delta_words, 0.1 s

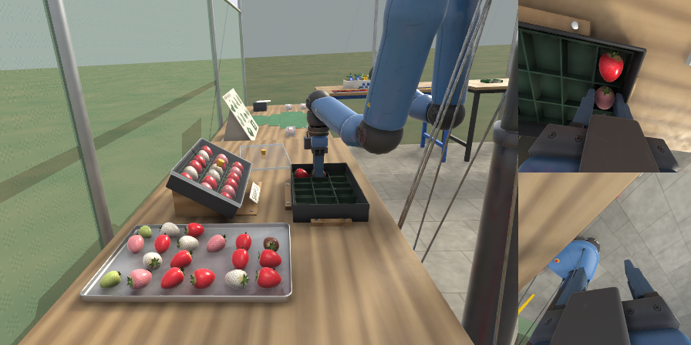R 432 331 1296, 0 100 0, 55 0 83, 71. L 175 386 1073, 0 100 0, 7 0 100, 37. Base. Camera 421, -2 34 94, 100 5 0

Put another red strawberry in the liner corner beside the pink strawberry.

R right 0 L right 1 up 7 near 1 tipaway 0 B500500500
